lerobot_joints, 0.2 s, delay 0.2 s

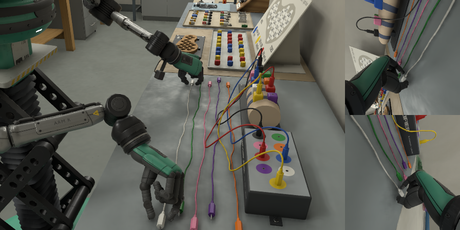R joints 11 43 -29 109 -7 -77 27, 472 -339 14, 1 -58 -82, 100 0 1, 11, tips 14 28 124, 15 65 125, 6 43 74, -10 40 66, -21 39 60. L joints 28 49 -52 109 0 -82 40, 475 299 14, 1 57 -82, -100 2 0, 11, tips 14 -29 124, 15 -66 125, 6 -43 74, -10 -40 66, -22 -39 59. Torso joints 309. Base. Camera 555 -814 508, -12 86 -49, 99 14 1
{"right_j1.pos": 10.9, "right_j2.pos": 42.6, "right_j3.pos": -29.1, "right_j4.pos": 109.1, "right_j5.pos": -7.4, "right_j6.pos": -76.9, "right_j7.pos": 26.9, "right_grip.pos": 12, "right_thumb_x.pos": 14.3, "right_thumb_y.pos": 28.0, "right_thumb_z.pos": 124.1, "right_index_x.pos": 15.3, "right_index_y.pos": 65.3, "right_index_z.pos": 125.2, "right_middle_x.pos": 6.2, "right_middle_y.pos": 43.4, "right_middle_z.pos": 74.0, "right_ring_x.pos": -9.7, "right_ring_y.pos": 40.4, "right_ring_z.pos": 66.3, "right_little_x.pos": -21.3, "right_little_y.pos": 39.4, "right_little_z.pos": 59.7, "left_j1.pos": 28.3, "left_j2.pos": 49.1, "left_j3.pos": -52.4, "left_j4.pos": 108.6, "left_j5.pos": -0.5, "left_j6.pos": -81.8, "left_j7.pos": 40.4, "left_grip.pos": 11, "left_thumb_x.pos": 14.5, "left_thumb_y.pos": -28.5, "left_thumb_z.pos": 124.1, "left_index_x.pos": 15.0, "left_index_y.pos": -65.7, "left_index_z.pos": 125.4, "left_middle_x.pos": 6.3, "left_middle_y.pos": -43.3, "left_middle_z.pos": 74.2, "left_ring_x.pos": -9.6, "left_ring_y.pos": -40.3, "left_ring_z.pos": 65.6, "left_little_x.pos": -21.5, "left_little_y.pos": -39.3, "left_little_z.pos": 59.5, "t1.pos": 309.2, "forward.pos": 0.0, "left.pos": 0.0, "turn_left.pos": 0.0}

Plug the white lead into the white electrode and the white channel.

{"right_j1.pos": 10.9, "right_j2.pos": 42.6, "right_j3.pos": -29.1, "right_j4.pos": 109.0, "right_j5.pos": -7.4, "right_j6.pos": -76.7, "right_j7.pos": 26.9, "right_grip.pos": 1, "right_thumb_x.pos": 15.3, "right_thumb_y.pos": 35.1, "right_thumb_z.pos": 124.2, "right_index_x.pos": 16.3, "right_index_y.pos": 57.8, "right_index_z.pos": 125.4, "right_middle_x.pos": 6.6, "right_middle_y.pos": 43.5, "right_middle_z.pos": 73.5, "right_ring_x.pos": -9.8, "right_ring_y.pos": 40.6, "right_ring_z.pos": 65.9, "right_little_x.pos": -21.1, "right_little_y.pos": 39.4, "right_little_z.pos": 59.5, "left_j1.pos": 28.3, "left_j2.pos": 49.1, "left_j3.pos": -52.4, "left_j4.pos": 108.5, "left_j5.pos": -0.4, "left_j6.pos": -81.8, "left_j7.pos": 40.4, "left_grip.pos": 1, "left_thumb_x.pos": 15.5, "left_thumb_y.pos": -34.9, "left_thumb_z.pos": 124.2, "left_index_x.pos": 16.0, "left_index_y.pos": -57.0, "left_index_z.pos": 125.8, "left_middle_x.pos": 6.2, "left_middle_y.pos": -43.3, "left_middle_z.pos": 73.8, "left_ring_x.pos": -9.6, "left_ring_y.pos": -40.3, "left_ring_z.pos": 65.7, "left_little_x.pos": -21.3, "left_little_y.pos": -39.4, "left_little_z.pos": 59.5, "t1.pos": 309.1, "forward.pos": 0.1, "left.pos": 0.1, "turn_left.pos": 0.0}
